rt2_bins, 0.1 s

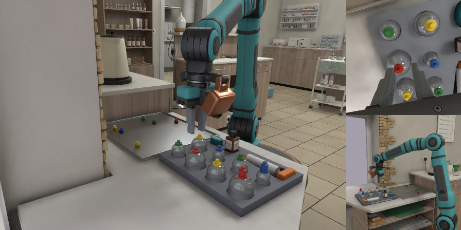R 567 416 845, 0 0 -100, -97 -22 0, 28. Camera 903 1016 1096, -38 -87 -30, -92 40 2

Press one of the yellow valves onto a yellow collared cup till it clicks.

0 137 113 126 128 128 128 190
